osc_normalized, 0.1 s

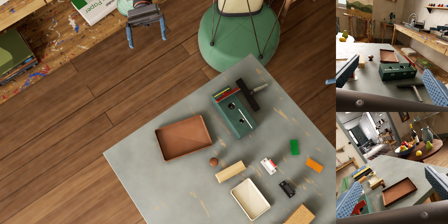R 582 -494 1091, 99 11 -7, 9 -97 -22, 110. L 807 126 1054, 14 -99 -7, -99 -14 -4, 110. Camera 1182 -368 2133, -31 -5 -95, 2 100 -6

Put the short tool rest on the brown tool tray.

[0.000, 0.004, 0.001, 0.000, 0.000, 0.001, -1.00, -0.003, 0.003, -0.002, 0.000, 0.000, 0.000, -1.00]
